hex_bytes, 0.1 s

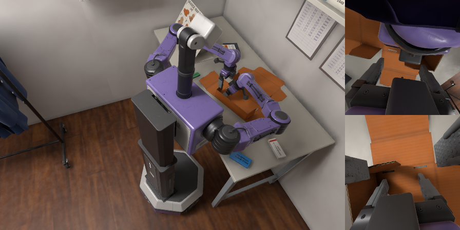R 373 1067 917, -27 91 31, 74 0 67, 79. L 350 993 951, 5 100 4, -74 7 -67, 94. Base. Camera 1086, 1 82 57, 100 -1 0

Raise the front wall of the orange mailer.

8008008008008008002637FD7637807C88047F8002800800800
